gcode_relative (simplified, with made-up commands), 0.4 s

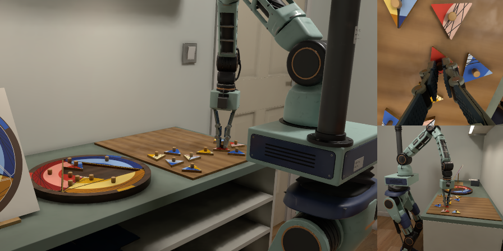R 440 -189 40, 1 0 -100, -89 -45 -1, 11. Base. Camera -410 918 410, 66 -72 -22, -73 -68 4

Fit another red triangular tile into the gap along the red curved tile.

G91 G1 X2.1 Y8.3 Z21.8 A0.0 B0.0 C2.2 S6.8
